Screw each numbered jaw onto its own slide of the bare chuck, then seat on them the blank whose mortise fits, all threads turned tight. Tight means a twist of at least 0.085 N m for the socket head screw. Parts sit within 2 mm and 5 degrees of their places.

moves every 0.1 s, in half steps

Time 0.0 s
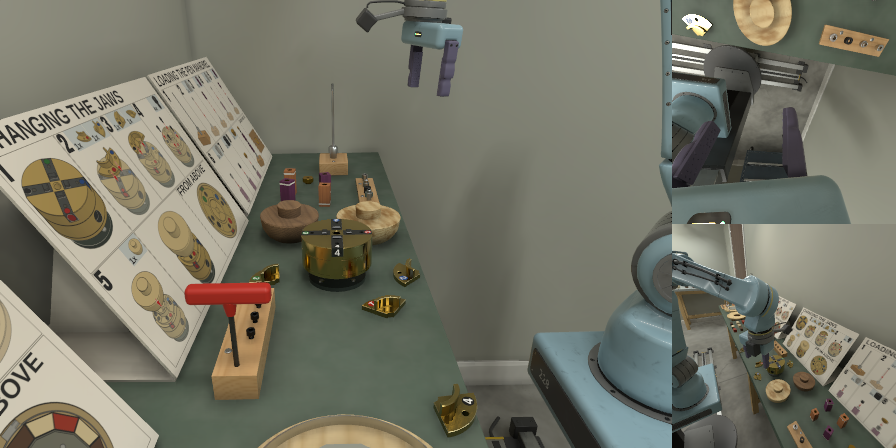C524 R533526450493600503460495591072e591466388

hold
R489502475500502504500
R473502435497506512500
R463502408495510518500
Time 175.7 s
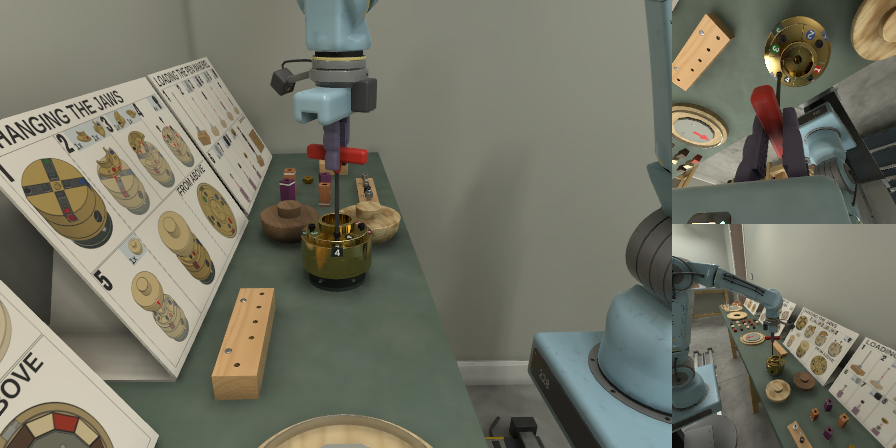C524 R502543396500600500543500590015e578468374

R500502500
R500502500500500500500
hold
hold
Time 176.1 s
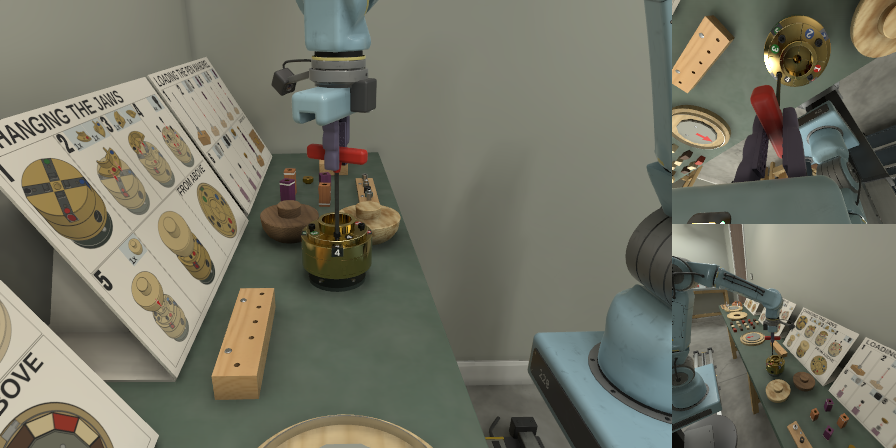C524 R502543396500600500544500590015e577469374

R500496500500492500500
R500490500500482500500
R498488500500448500500
R494492502500416500500
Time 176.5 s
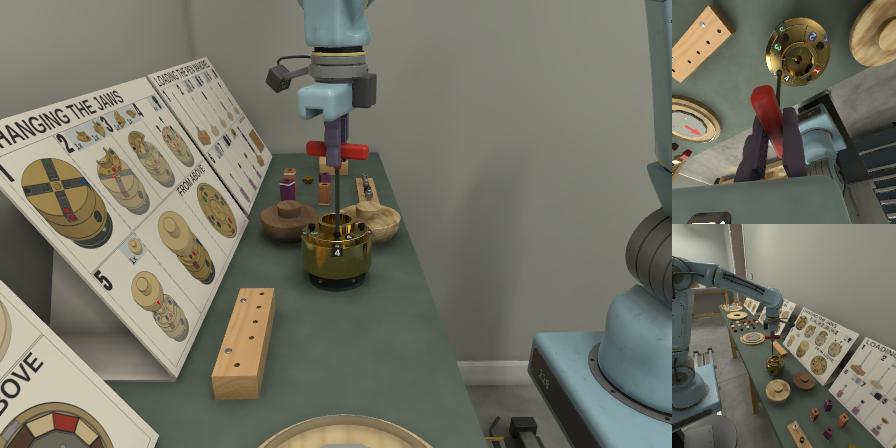C524 R502542396500600500527500596015e578468374

R492496502500400500500
R494498500500398498500
R494500498500398500500
R494500496500398500500
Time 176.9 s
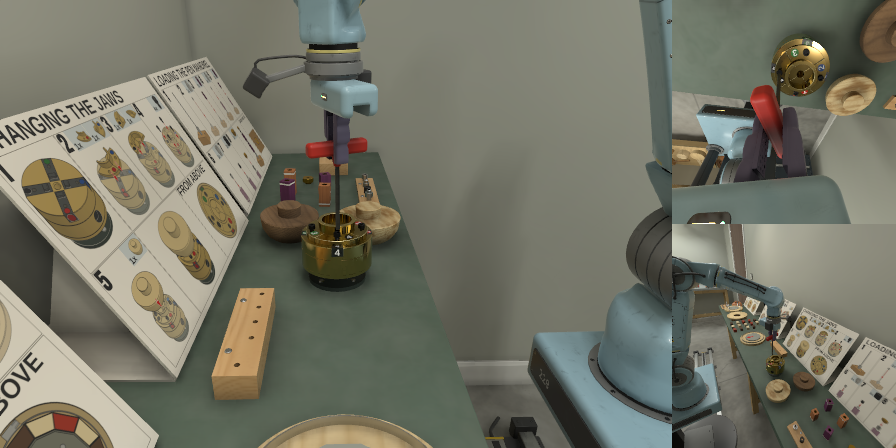C524 R501541396500600500453500588015e577469375

R494500496500398500500
R494500496500398500500
R496500496500398500500
R500500494500398500500
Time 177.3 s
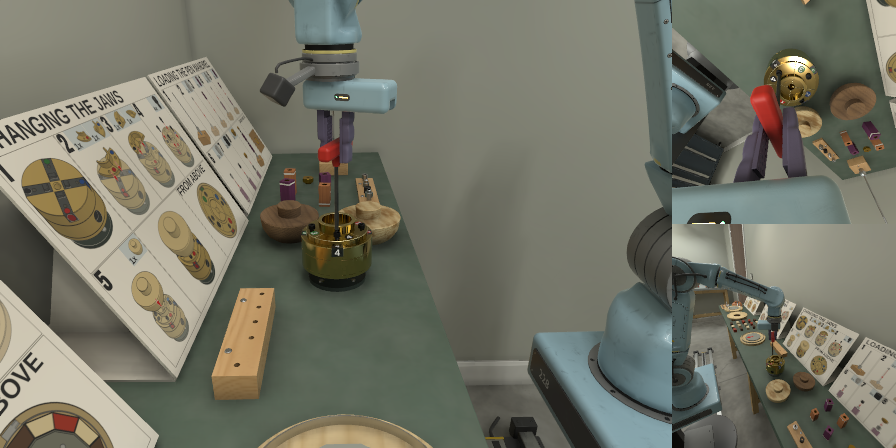C524 R500541395500600500405500531015e577469377

R500500492500398500500
R500500494500398500500
R502498494500398500500
R502498494502398500500
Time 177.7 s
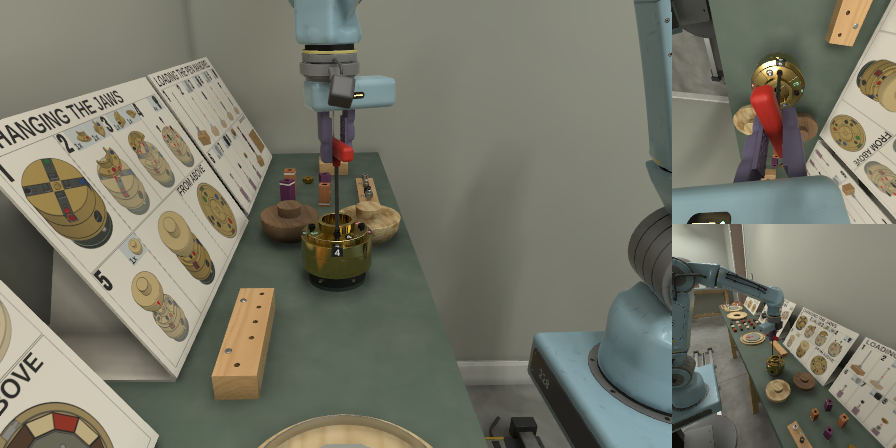C524 R500541394500600499410500456015e577469378

R504500494502398500500
R504500494500400500500
R506500496500398500500
R506500498500396500500
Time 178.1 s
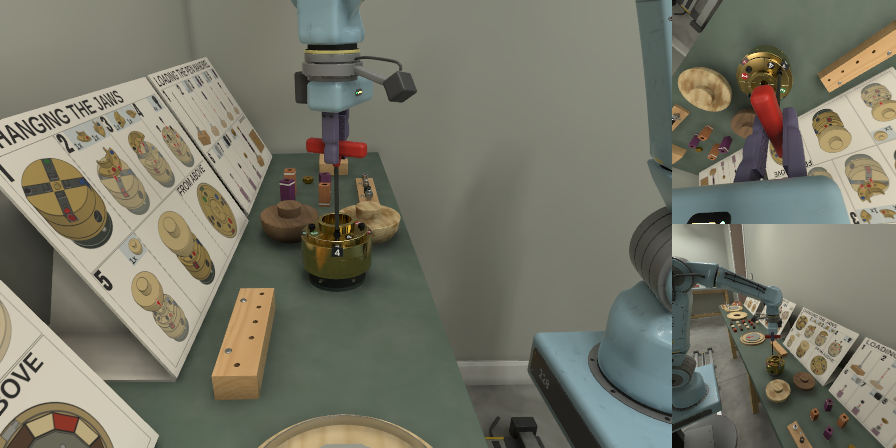C524 R501541393500600500466500406015e578468379

R506500500500398500500
R506500500500400500500
R508498500500400500500
R508498502500400500500
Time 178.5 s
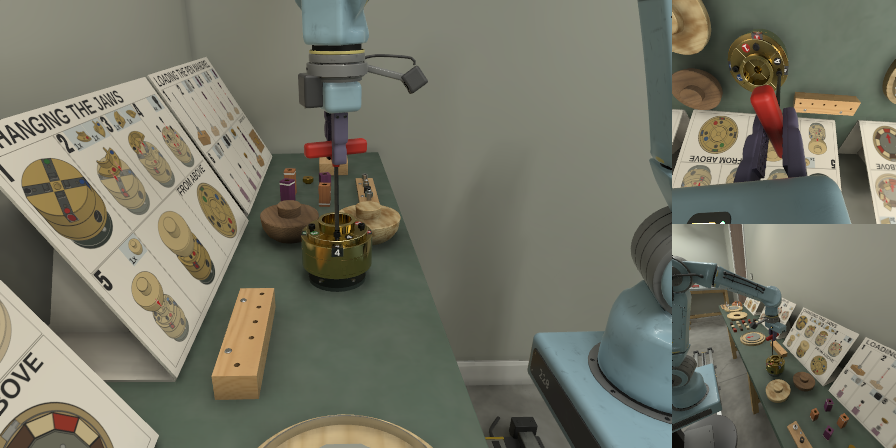C524 R502541393500600500540500408015e580468380

R506500504500400500500
R504500504500402500500
R504500506500402502500
R502500506500402502500
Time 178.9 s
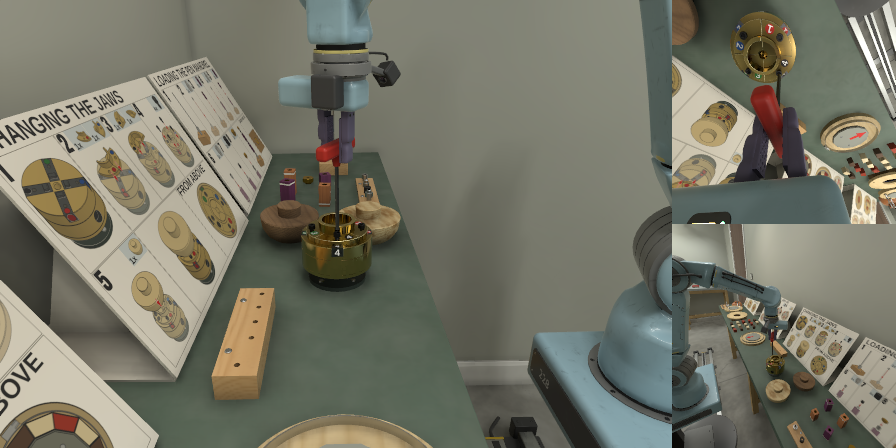C524 R503541394500600500592500460015e581468381

R500502506500402500500
R500502506500412500500
R502502504500446500500
hold
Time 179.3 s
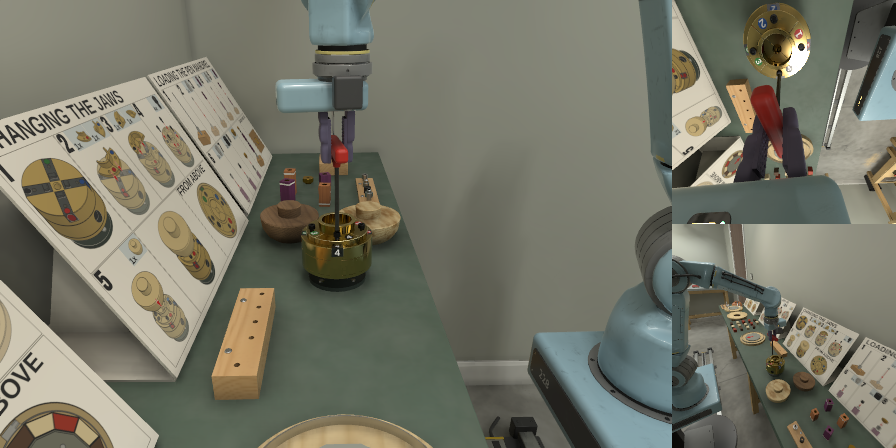C524 R503541395500600500598500518015e581468382

hold
hold
R498500500
R498502500
R498508500
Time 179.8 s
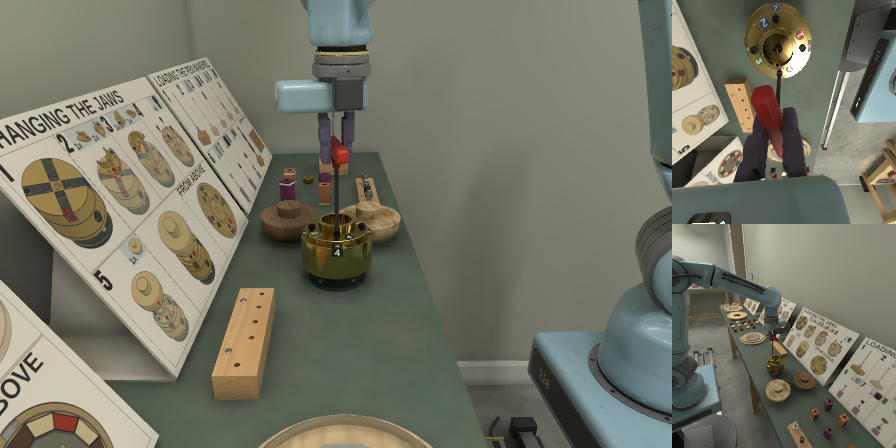C524 R503542395500600500598500519015e581468382

R500510500
R500506500500510500500
R500502498500528500500
R500500496500556500500
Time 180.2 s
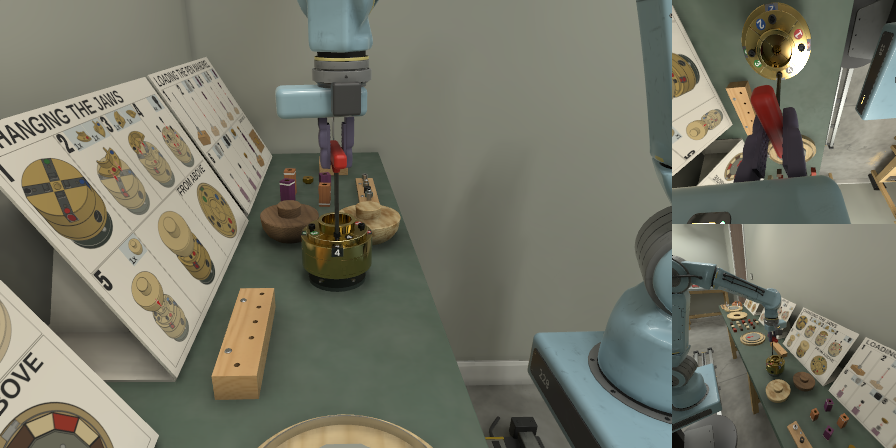C524 R503543395500600500600500509015e580468382

R498500494500582500500
R498500494500596500500
R496500494500600500500
R496500496500602500500
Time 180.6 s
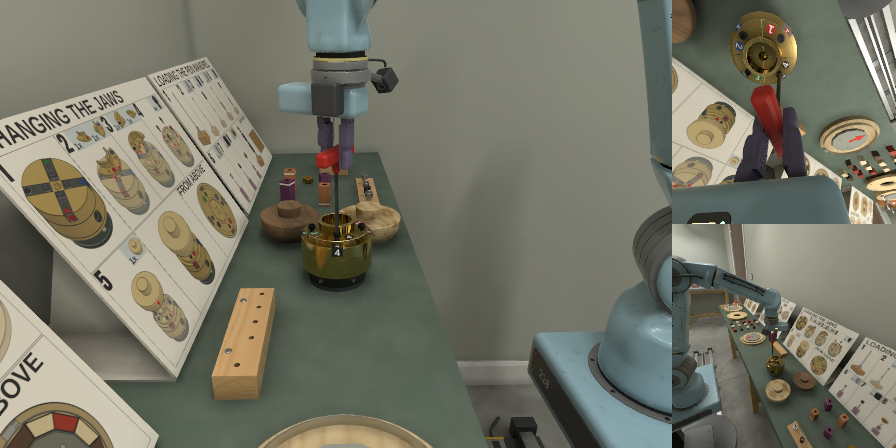C524 R503543393500600500584500445015e580468381

R494500496500600500500
R494500496500600500500
R494500498500602500500
R494500498500604500500
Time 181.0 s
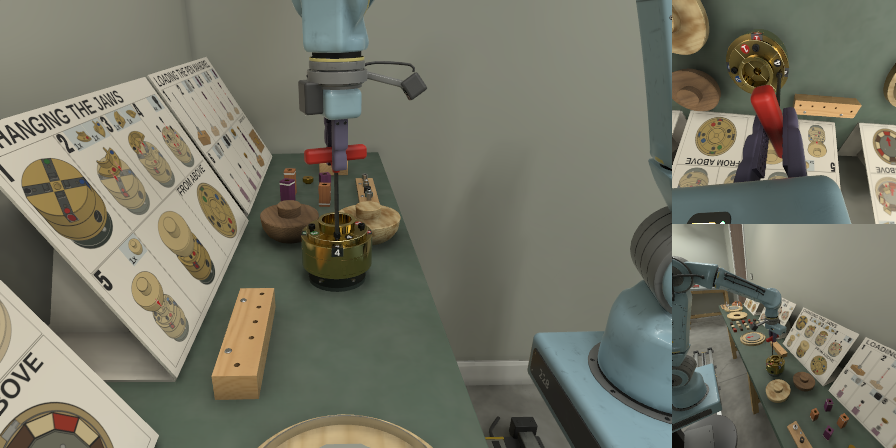C524 R502543393500600500523500403015e579468379

R494500500500600500500
R494500502500600500500e494502502
R494500504500602500500
R494500504500602500500
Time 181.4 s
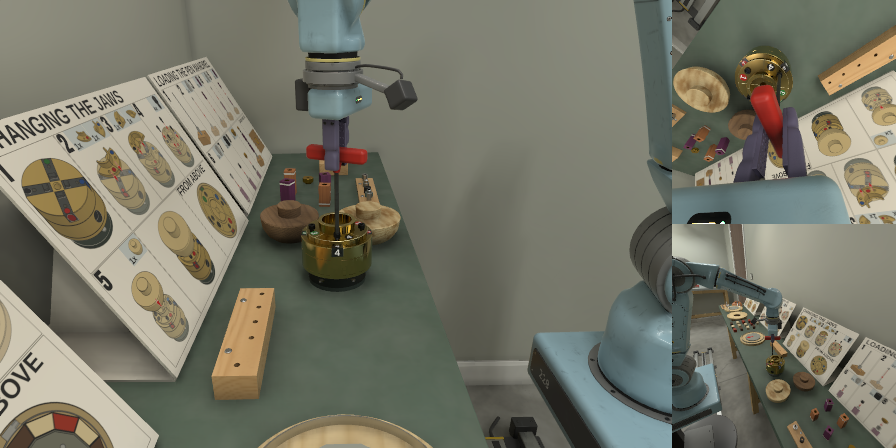C524 R500543393500600500450500413015e578469379

R494500504500602500500
R496500506500602500500
R498500506500600500500
R498502508500604500500
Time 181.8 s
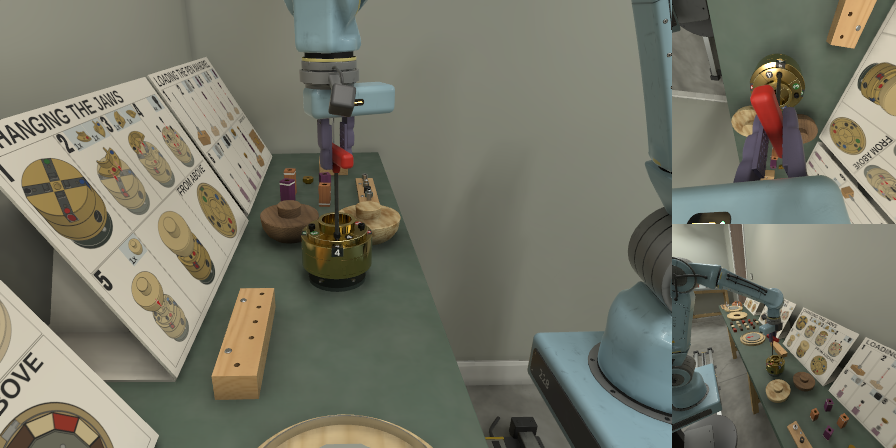C524 R500543394500600500404500472015e576469378

R500502508500604500500
R502502508500606500500
R502502506500606500500
R504502506500604500500
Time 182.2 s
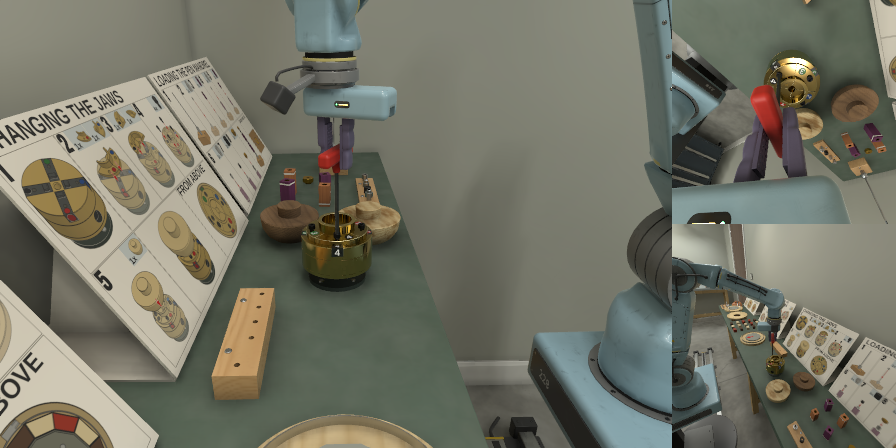C524 R500543395500600500413500549015e576469376

R504502504500602500500
R506502504500602500500
R506502502500604500500
R506502502500600500500
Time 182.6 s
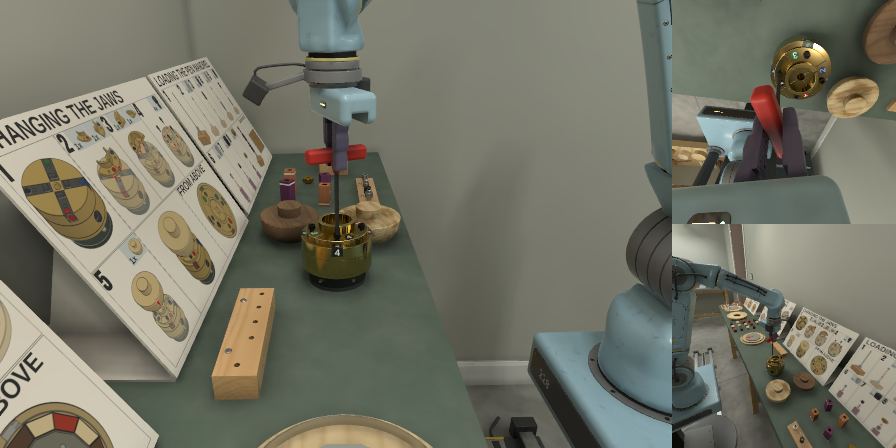C524 R501543396500600500471500596015e576469375

R506502500500602500500
R506502498500602500500
R506502498500580500500
R502502498500538500500
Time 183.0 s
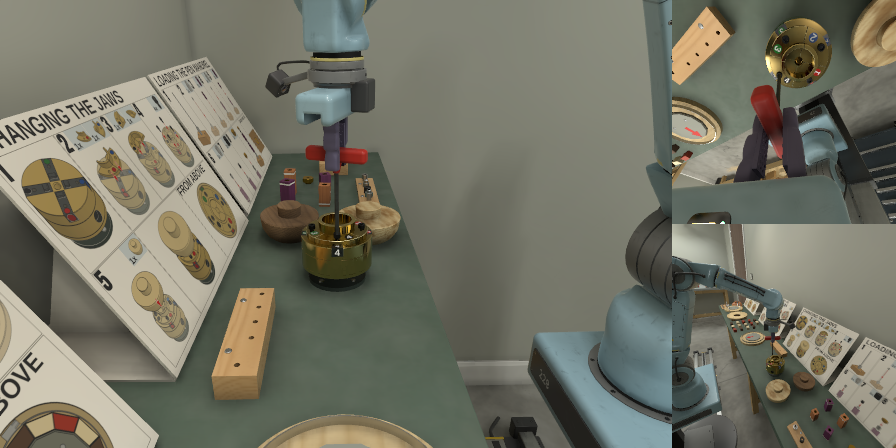C524 R502543396500600500540500592015e577469373

R500502500
R500502500500500500500
hold
R500498500500496500500
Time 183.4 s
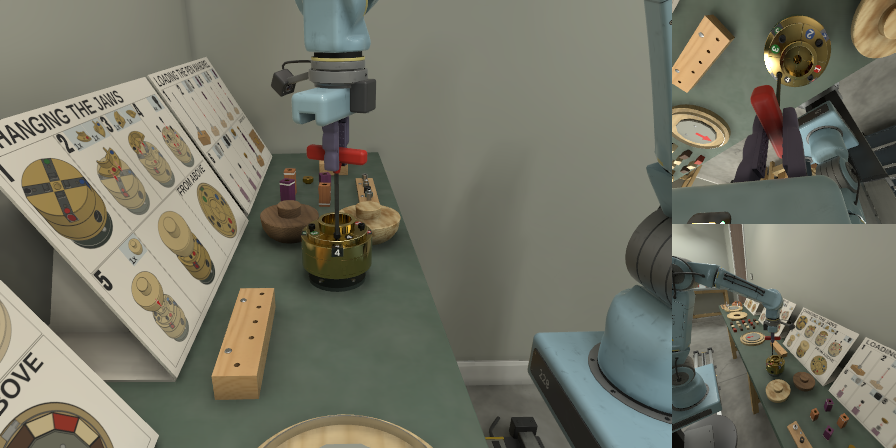C524 R502543396500600500544500590015e577469373

R500492500500492500500
R498488500500468500500
R496490502500430500500
R492496502500406500500
